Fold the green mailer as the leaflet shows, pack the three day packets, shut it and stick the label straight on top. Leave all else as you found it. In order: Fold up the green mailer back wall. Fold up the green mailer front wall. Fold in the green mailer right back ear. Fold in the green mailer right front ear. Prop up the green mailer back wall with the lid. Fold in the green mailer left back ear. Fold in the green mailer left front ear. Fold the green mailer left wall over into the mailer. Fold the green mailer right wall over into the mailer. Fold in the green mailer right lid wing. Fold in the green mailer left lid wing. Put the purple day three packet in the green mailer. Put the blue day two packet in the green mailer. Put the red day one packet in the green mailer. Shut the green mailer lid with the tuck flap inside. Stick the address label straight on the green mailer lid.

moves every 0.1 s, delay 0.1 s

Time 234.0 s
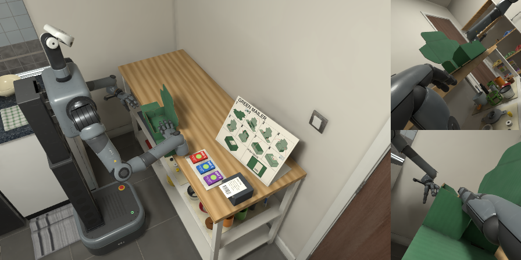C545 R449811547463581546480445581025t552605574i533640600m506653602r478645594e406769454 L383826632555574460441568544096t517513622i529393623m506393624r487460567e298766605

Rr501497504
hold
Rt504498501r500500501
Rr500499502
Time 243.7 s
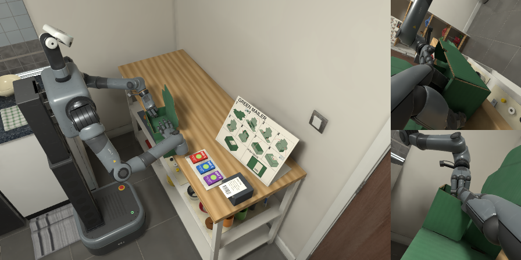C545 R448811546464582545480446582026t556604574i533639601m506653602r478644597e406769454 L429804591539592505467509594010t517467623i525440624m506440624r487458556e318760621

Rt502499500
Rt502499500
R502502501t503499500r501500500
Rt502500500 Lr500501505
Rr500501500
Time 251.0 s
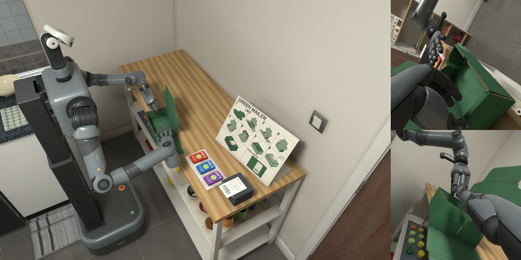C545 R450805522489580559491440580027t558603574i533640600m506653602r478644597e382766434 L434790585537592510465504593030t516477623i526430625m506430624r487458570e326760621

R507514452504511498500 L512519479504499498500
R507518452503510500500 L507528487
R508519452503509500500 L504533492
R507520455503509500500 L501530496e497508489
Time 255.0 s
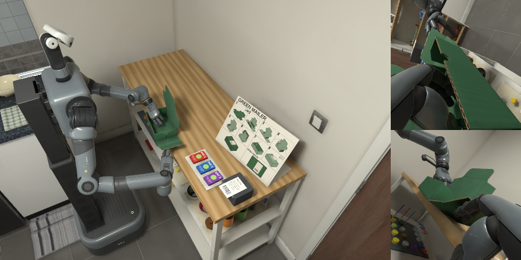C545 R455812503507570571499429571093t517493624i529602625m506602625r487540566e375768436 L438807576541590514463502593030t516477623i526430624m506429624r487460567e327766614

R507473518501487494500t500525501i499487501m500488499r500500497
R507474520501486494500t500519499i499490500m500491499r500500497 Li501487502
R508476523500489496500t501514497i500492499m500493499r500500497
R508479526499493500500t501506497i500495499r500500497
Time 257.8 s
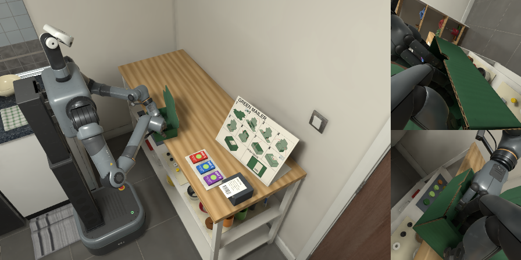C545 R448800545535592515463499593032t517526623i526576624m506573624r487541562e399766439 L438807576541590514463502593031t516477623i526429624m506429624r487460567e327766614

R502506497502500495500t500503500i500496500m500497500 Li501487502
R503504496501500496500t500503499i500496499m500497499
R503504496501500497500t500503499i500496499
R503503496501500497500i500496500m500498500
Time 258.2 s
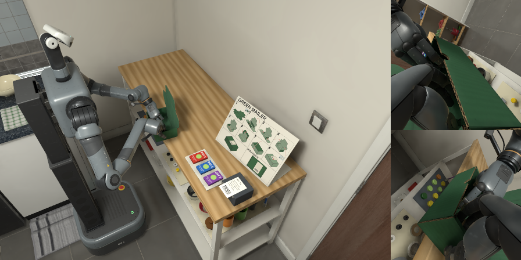C545 R448801544543589517463500593026t517530623i526574624m506570624r487541562e396765437 L438807576541590514463503593031t516477623i526429625m506429624r487460567e327766614

R502502497501500498500t500502500m500498500
Rt500502500i500496500m500497500
R502502500500500499500t500504499i500495499m500496499
Rt500505499i500494499m500495499r500500499
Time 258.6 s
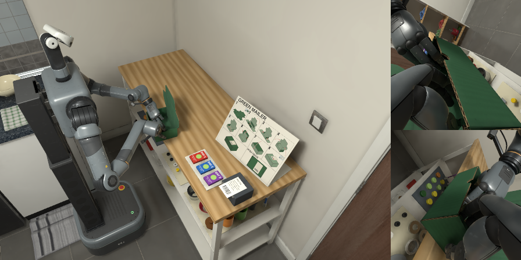C545 R448802543545587518463500593023t517532622i526573625m506570624r487541562e394765436 L438807576541590514463503593031t516477623i526429625m506429624r487460567e327766614

R502502500500500499500t500505499i500494499
R502501500t501505499i499494499m500495499
R502501500t501507498i499493499
Rt501509498m500495499 Li501487501
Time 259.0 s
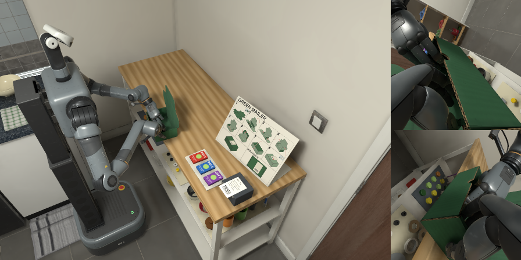C545 R448802543547587518464500593019t517534622i526571624m506567624r487541562e394765437 L438807576541590514463503593031t516477623i526429625m506429624r487460567e327766614

R502501499503498501500t501510497i499492499m500494498r500500499
R503500498506496503500t501511497m500493498
R504500497508495504500t501513496i499491498e502492490
R504499496508495504500t501514496i499490498m500492498e503492490
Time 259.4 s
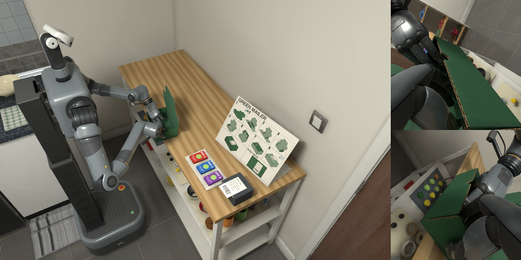C545 R448802543544587525460494591017t517535622i526569625m506566624r487541561e394763434 L438807576541590514463503593031t516477623i526429625m506429624r487460567e327766614

R504499496508495505500t501514495i499489497m500491497e505491490 Li501487502
R504499496508495505500t501515495i499488497m500490496
R504498497t501516494i499487496m500489495r500501499
R503498499502499501500 Li501489501
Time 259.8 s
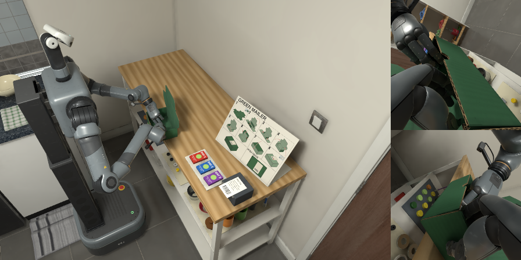C545 R448801542537586536455483588015t518536622i526569625m506566625r487541561e396761431 L438807576541590514463503593032t516477623i526428625m506429624r487460567e327766614

Rt501517493m500488495 Li501490501
Rt502519493i499487497r500500499
R501499500 Li501491501
R502499499502499501500t502521491i499486496m500488495
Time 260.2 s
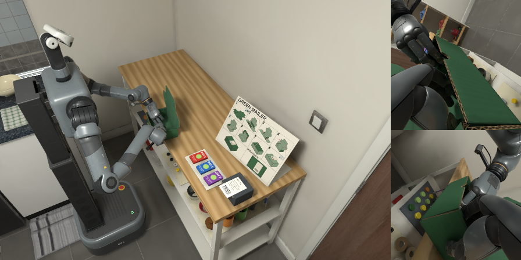C545 R449801542536585538454481587014t518536622i525568625m506565624r487542559e396760430 L439807576541590514463503593032t516477623i526427625m506429624r487460567e327766614

R503498498503498501500t502523491i499485496m500487495r500500499 Li501492501
R504498498503498501500
R504497498503498501500t502524489i499484495m500486494 Li501493501
R504497497504498501500
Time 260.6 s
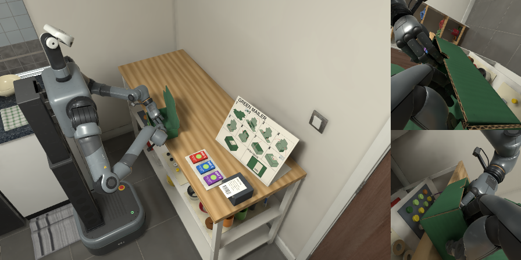C545 R449801542534584542452477585013t518537622i525568625m506565625r487542558e397759429 L439807576541590513463503593032t516477623i526426625m506429624r487460567e327766614

R503496498504499501500t502525489i499483495m500484493r500501499 Li500494501
R503496498503499502500t502525488 Li500495501
R503495498503498502500t502527487i499483494m500483492 Li500496501
R504495497504498501500t502528486i499484494m500483492 Li500497501
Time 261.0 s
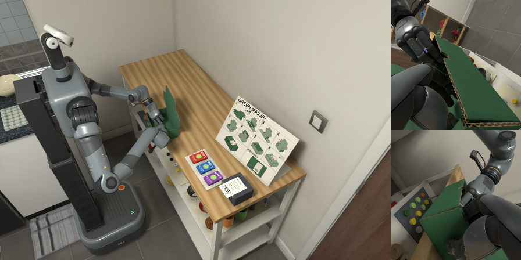C545 R450801541531583546451472583006t518539621i525563624m506562624r486543557e398758429 L439807576542590513463503593032t516477623i526426625m506429624r487460567e327766614

R503495497504498501500
R503496498503499501500 Li500498501
hold
Li500499501
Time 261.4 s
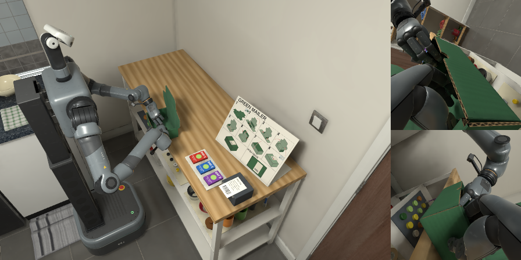C545 R450801540529582550450469581004t517541621i525562623m506562624r486543557e398758428 L439807576542590513463503593032t516477623i526426625m506429624r487460567e327766614

Li500500501
Rt502524488i499487496r500500499
R502497500496501500500t501518492i499491497m500488494 Li500501500
R502499502491503501500t501513495i500493498m500490495
R502500503488504502500t500510497i500495499m500492497 Li500502500
R502502503487505502500t500508497i500496499m500493497
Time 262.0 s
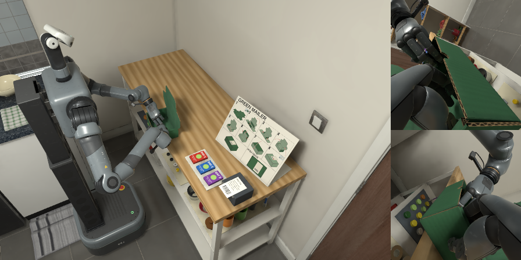C545 R450801540529585544451474583004t517541621i525562624m506562624r486543557e400757429 L439807575542590513463503593032t516477623i526427625m506429624r487460567e327766614

R503504503486505502500t500507497i500497499 Li500502500
R504506503487505502500t500506498m500494497 Li500502500
R504509503491504502500t500505498i500498499m500494498 Li500503500
R503511501495502501500t500504499m500495499
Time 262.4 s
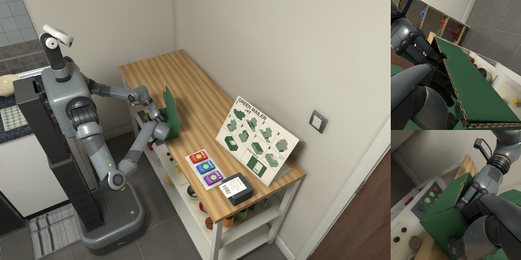C545 R450801541529593524458490590005t517540621i525562624m506561623r486543557e405758433 L439807575542590514463503593032t516477623i526427625m506429624r487460567e327766614

R502513500i500499500 Li500504499
R502513500
R501513499
Rt502505499i500497500m500497499 Li500504500
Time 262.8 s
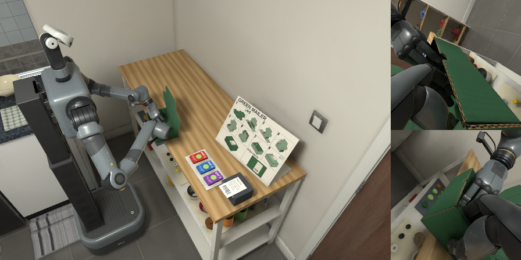C545 R451803541530593522459491591006t516539622i525562624m506561624r486543556e405759434 L439807575542590514463503593032t516477623i526428624m506429624r487460567e327766613

hold
Rt501506498i500497499m500496499 Li500504500
Rt501507498
R501514499t501505499i500498499 Li500504500
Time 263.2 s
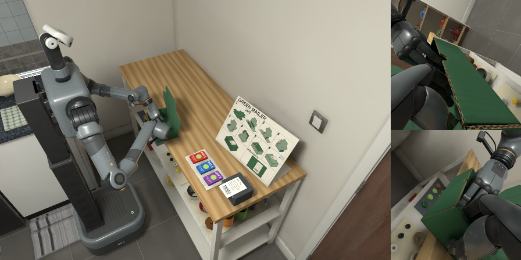C545 R451803542530593523459491591006t517539622i525561624m506560624r486543556e405759434 L439807575542590514463503593031t516477623i526428624m506429624r487460567e327766613

R501517499t501503499i500499500m500497499 Li500505500
R501520499m500498499
Rt501503499r500499502
Rt501503500i500501500m500499500r500499503
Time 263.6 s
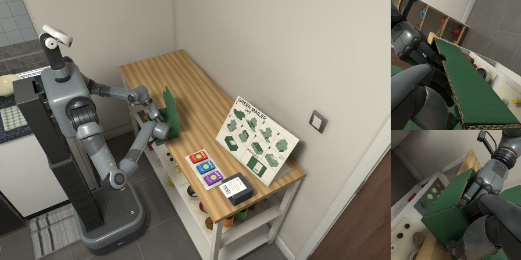C545 R451803542531592523458491591006t517537623i525561624m506560624r486543555e405759434 L439807575542590514463503593031t516477623i526429625m506429624r487460567e327766613

R501519498t501502500r500499504
Rt500502500r500500502
Rt500501499i500499500m500500499r500500501
Rt500500499i500500501r500501500 Li500505499
Rt500499499i500501500m500502500
Rt500501500i500499500m500500501r500500501 Li499506499
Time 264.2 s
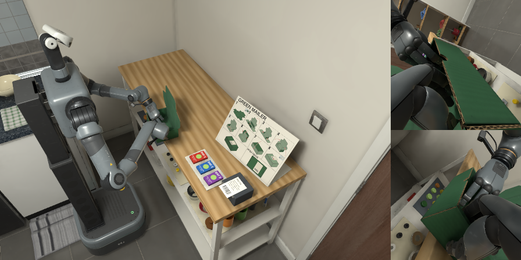C545 R451803542531592523458491590009t517535623i525561624m506560623r486543554e405759434 L439807575542590514463503593031t516477623i526429625m506429624r487460567e327766613

Rt500501500i500500499m500501501
Rt500498500i500502500m500503500
Rt500497500
Rr500500502
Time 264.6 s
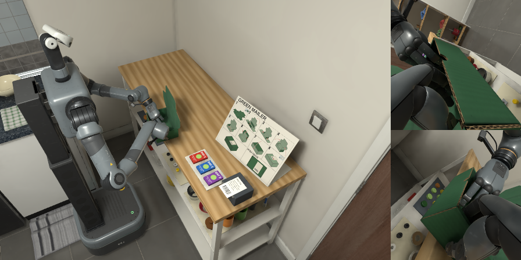C545 R451803542531592523458491590013t517533623i525563624m506563624r486543554e405759434 L439807575542590514463503593031t516477623i526428625m506429624r487460567e327766613

Rt500499500
Li499507499
Rr500500503
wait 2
R501513497t500499500i500501500m500501500
R501508496t500498500i500502500r500500504 Li499507500
R502502497t500495500i500504500m500503500r500500507
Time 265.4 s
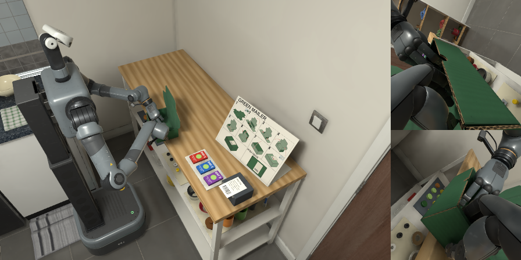C545 R451803542531592523459491591016t517532623i525564624m506564624r486543555e405759434 L439807575542590513463503593031t516477623i526430624m506429624r487460567e327766613

R502495498r500497508
R502481500t500495501i500504501m500504501r500499508
R501469501t500496501m500503501r500499506 Li500504499
R503468498500502503500t500495500i500504500m500504500
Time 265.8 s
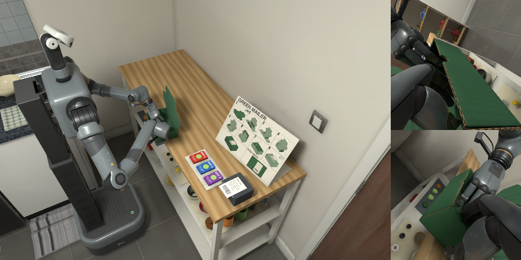C545 R451797541529593521459492591025t517526623i525568625m506568624r487541564e408757433 L439807574541590513464503593030t516477623i525431625m506429624r487460567e327766614

R506475492499505505500t500497500i500502500m500502500r500499501
R510484486499508508500t500495500i500505500m500505500 Li500504499
R513491481499510510500t500498500i500502500m500502500
R514494479499512510500t500494500i501505500m500505500e494496492
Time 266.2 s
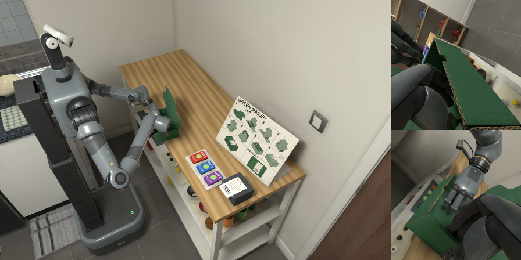C545 R454787536522596519468489594034t516522624i526572625m506572624r487540566e408753429 L439807575541590513464503593030t516477623i526430624m506429624r487460567e327766614

R514494479499512510500t500498500i500502500m500502500e493497493 Li500503500
R514494479499512510500t500494500i501506500m500506500e495496493
R515494479498512510500t500498500i500502500m500502500e497495493
R515494480498511510500t500493500i501506500m500506500
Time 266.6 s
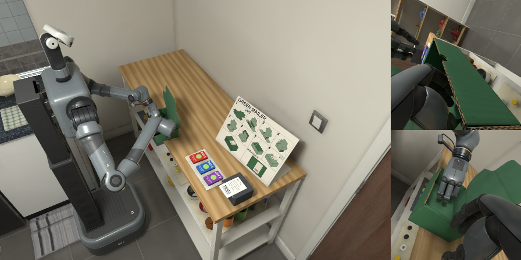C545 R459784526511598515487487598044t516517623i526577625m506577624r487540566e406752426 L439807575541590513464503593031t516477623i526430624m506429624r487460567e327766614

R515494482499511511500t500498500i500502500m500501500
R517495486499511510500t500493500i501506500m500506500
R520496492499511509500t500498500i500502500m500502500
R522497499499511509500t500493500i501506500m500507500
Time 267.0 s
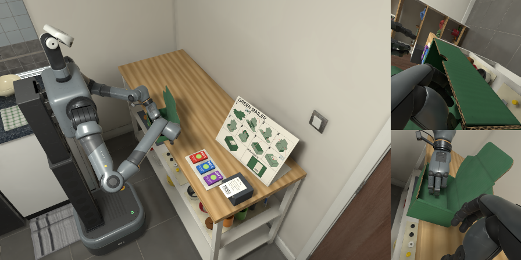C545 R465781518498599513505487599054t516512624i527582625m506582624r487540566e407750426 L439807575541590513464503593031t516477623i526430624m506429624r487460567e327766614

R524497504499510509500t501498500i500502500m500502500 Li500503500
R525497508499509508500t501493500i501506500m500507500
R526497510498509508500t500498500i500502500m500502500 Li500502501
R526498510499509508500t500493500i501507500m500507500
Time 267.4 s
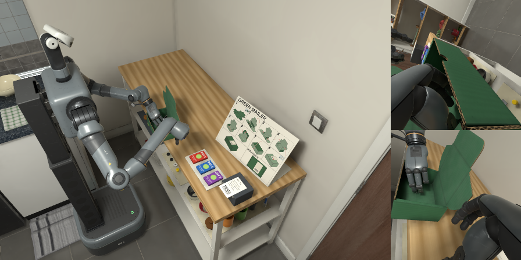C545 R474780519486598513521490597065t517506624i527587625m506588625r487540566e415750431 L439807575541590513464503593031t516477623i526430624m506429624r487460567e327766614

R524498510499509507500
R515499506499506504500m500504500
R506500503
hold
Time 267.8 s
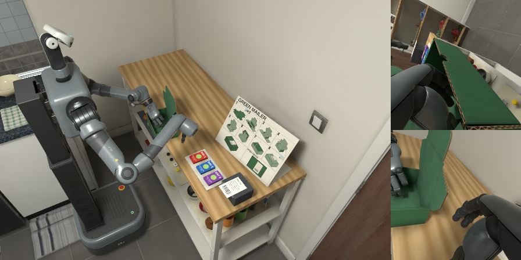C545 R482779522479597514532494595075t517501624i528593625m506593625r487540566e420750435 L439807575541590513464503593031t516477623i526430625m506429624r487460567e327766614

hold
R494501512
R487501522
R481502518501498499500 Li500501499
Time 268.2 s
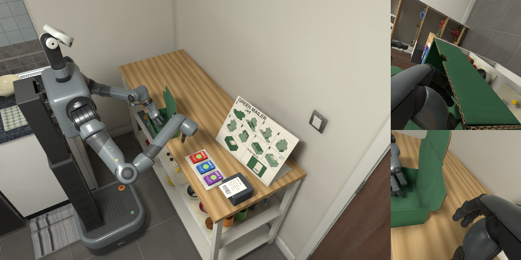C545 R480779525480597514532493595075t517501624i528593625m506593625r487540566e420750436 L439807575541590513464503593030t516477623i526430625m506429624r487460567e327766614

R478502507503497497500
R478504498506495493500
R478504495509493490500
R478505499510491489500 Li500502501
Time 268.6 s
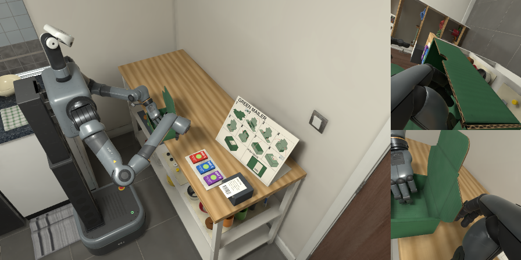C545 R471780527486597519526485596075t517501624i528593625m506593625r487540566e411753431 L439807575541590513464503593031t516477623i526429624m506429624r487460567e327766614

R479504505509490488500
R482504512509490488500
R484503516509491488500
R486503520506491487500i500502499
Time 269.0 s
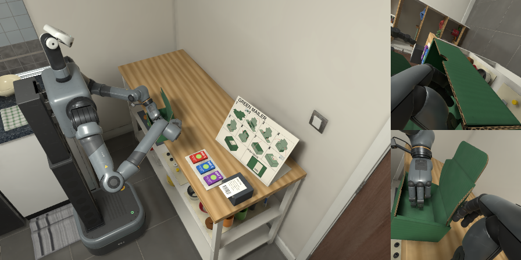C545 R463781530501595531509469595074t517501624i528590625m506593625r487540566e402756429 L439807575541590513464503593031t516477623i526430624m506429624r487460567e327766614

R487503523502492485500i500503499 Li500500501
R490502525499492484500
R492502526498493483500
R498502525498494484500m500504500 Li500497501
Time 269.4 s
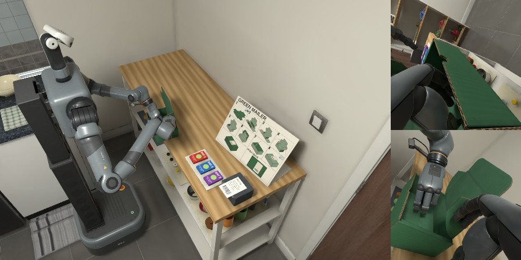C545 R458781539519592535490466594074t517501624i528593624m506589625r487540566e401758431 L439807575541590514464503593029t516477623i525433624m506429624r487460567e327766614

R505502523497494485500m500505500 Li500496501
R512502519497495487500i500499501
R515502515498497489500m500504500 Li500496501
R511501509499498494500
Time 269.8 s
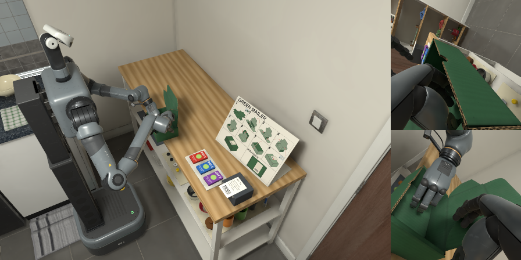C545 R460781546534588534478473594075t517501624i528593624m506592625r487540566e405760435 L439807575541590514463503593030t516477623i525431624m506429624r487460567e327766614

hold
R502501502 Li500495501
Rm500503500
hold
hold
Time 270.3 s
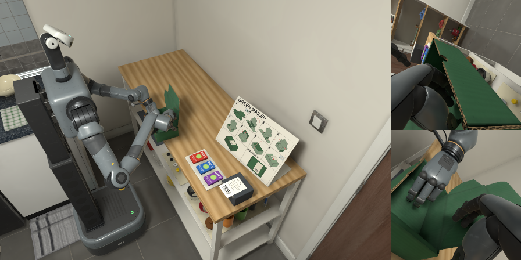C545 R463781549538586534475475593076t517501624i528592625m506594625r487540566e407760436 L439807575541590514463503593031t516477623i526430624m506429624r487460567e327766614

Li500495501
Rm500502500
Li501494501
hold
Rm500501500
hold
Li501494502
R500502500499500500500t500503500i500499500m500498500e497503501
R489503496496499499500i500501500m500499500
R476505491493497499500t500507501i500499500m500497500r500500498 Li501493502
R470506489492495499500t500510500i500496500m500495500r500500497
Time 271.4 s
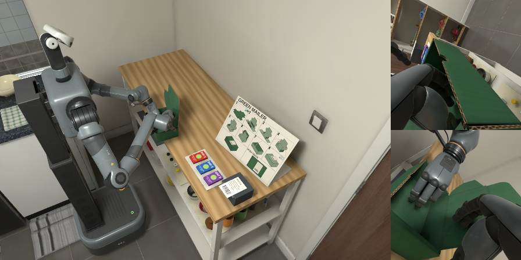C545 R461782548538587532474477594073t517502624i528592625m506592624r487540566e406760436 L439807575541590514464503593030t516477623i526430624m506429624r487460567e327766614

R471506490491495498500t500506500i500496500m500496500r500500497 L499510502
R479506496492496499500t500507500i500495500m500495500r500500497 L501498497502499502500
R486506501494497500500t500504500i500496500m500496500r500500497 L502482494502498502500
R492506507496497499500t500499500i500500499m500498500r500500504 L500463498
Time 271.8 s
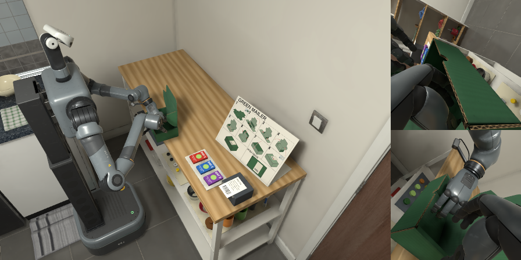C545 R448784544539589524467489594060t517511624i527588625m506587624r487540563e403758432 L438807575540591514463502593032t516477623i526428626m506429624r487460567e328766614

R495506510497497499500t500500499i500497499m500495500 L494453507t501502500i500501499m500498500
R496505512497498499500i500496500 L489461518497497503500i500503499
R497505512497498500500t500503500i499494500m500495500 L488474528493493506500t500503500m500498500e491492510
R498507513497498500500i499494500m500497500 L488486536491490508500t500504500i500499499m500496500e487494507
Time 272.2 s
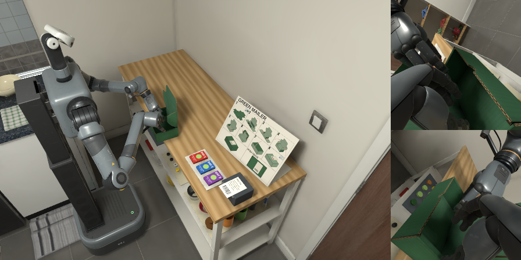C545 R446787548539590520463495593053t517513623i527583625m506581625r487540567e407760437 L436789579536592514459502591035t517478623i526426625m506428624r487460567e327762619

R498508512497498499500t500503500i500499500 L488492540490488509500t500503500i500499499m500497500
R499510511497499499500t500501500i500498500m500498500 L487495541489487510500t500505500i500496500m500495500
R499512511498499500500t500504500i500495500m500495500 L486495542489487510500t500503500i500498500m500498500
R500517511t500504500m500495500 L486495542489488509500t500506500i501494500m500495500
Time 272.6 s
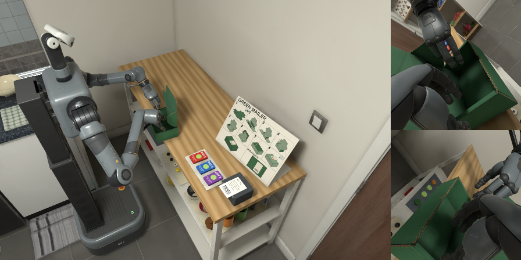C545 R445791553539591517461500592047t517515624i526579625m506578625r487540567e410762442 L430785596522597505443509581043t517483623i526424625m506423625r487460567e321759622

R502521511t500504500i500495500m500495500 L488495541489488509500t500502500i500498500m500498500
R503524510t500504500i500495500m500495500 L492496538489488510500t500506500i501494500m500494500
R503524509t500504500m500497500e494508510 L498496533490488509500t500502500i500498500m500498500
R501520505t500501500i500499500m500499500 L508496526492489508500t500507500i501493500m500493500
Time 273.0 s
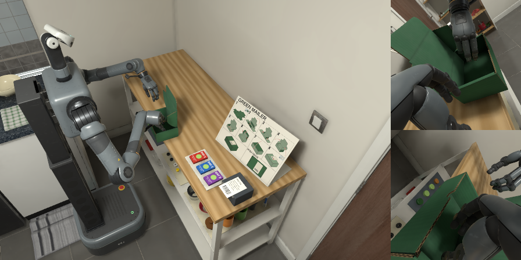C545 R446799557539591516461500592037t517520624i526573625m506572625r487540567e410764445 L425783611510599492429513569050t517487623i527420625m506420625r487460567e319756625

R499517501t500505499i500498499m500497499r500500499 L517496519494490507500t500502500i500498500m500498500
R499515499t499500500i500499500m500499500r500500499 L523496514495490507500t500507500i501494500m500494500
R499515499t500504500i500498500m500498500 L525497512495490507500t500502500i500498500m500498500
R499510498t500507499i500497500m500497499r500500497 L525497511495490506500t500507500i501493500m500493500
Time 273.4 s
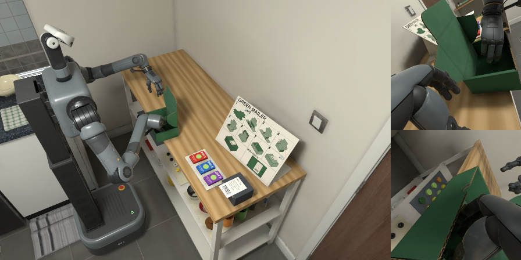C545 R446806559539591517461499592030t517523623i526569624m506570624r487540566e407766447 L432781620500598482417510554063t517493624i527413625m506413625r487460567e330754627

R500510497t500499500i500503501m500501500r500500501 L524497511495491506500
Rt500497500 L516499507497494504500t500505500
Ri500505502 L507500503
hold
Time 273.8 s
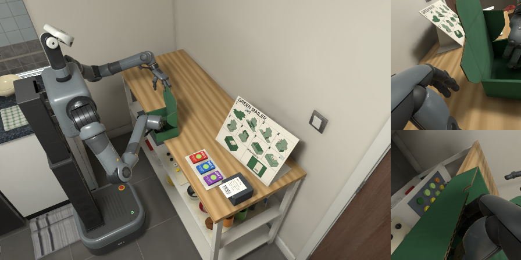C545 R446806559539590518461498592027t517525623i525567623m506570624r487540566e407766447 L439780624495597475411507545074t517498624i528408625m506408625r487460567e337752628

Ri500506502
L501500498
Ri501506502 L505500489
Ri501507502 L506501478
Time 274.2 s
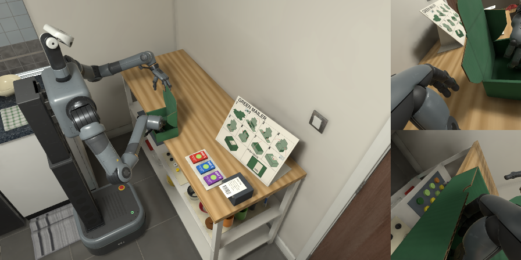C545 R446806559539590519461498592030t517523623i525568624m506570624r487540567e407766447 L439780623496597476411507544075t516500624i528408625m506408625r487460567e337752628

Ri501508502 L498502478500500498500
L487502483500502494500
Ri501508501 L482503488501505490500
L482504489501507487500
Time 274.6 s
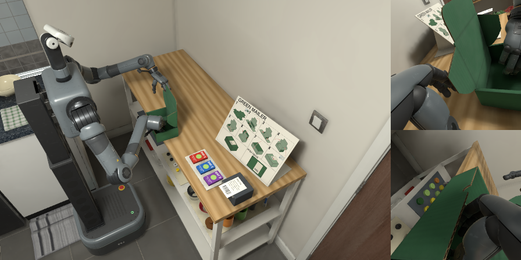C545 R446806559539590519461498592030t517523623i526569624m506570624r487540567e407766447 L437780614501597476412512546076t516499624i528408625m506408625r487460567e329756625

Ri501509501 L486505487501509485500
Ri501509502 L490504483502509485500
Ri501510502 L496503479503509485500
L501503477504510485500
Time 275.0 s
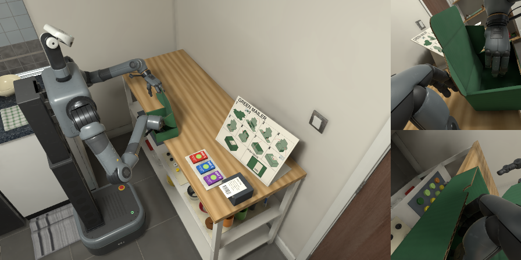C545 R446806559539590518461498592030t517523623i525568624m506570624r487540567e407766447 L432782609517596478421527555075t516500624i528409625m506408625r487460567e321760621

Ri501511502 L505503475506509487500i500496500e496510488
L508502475509508489500i500495499e499508490
L510502476512508490500i501495499
Ri501512503 L513502476513508490500m500494500
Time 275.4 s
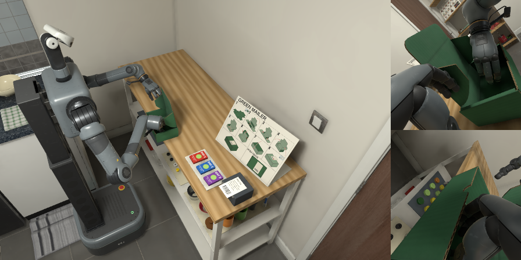C545 R446806559539590518461498592030t517523623i525568624m506570624r487540567e407766447 L434783599535592486436535569073t517500624i528407625m506413625r487460567e318764616

Ri501513503 L517501481513506491500i500501500m500493500
Ri501514502 L520501488513505492500m500494500
L521502496511504493500m500495500
L520501501509503494500
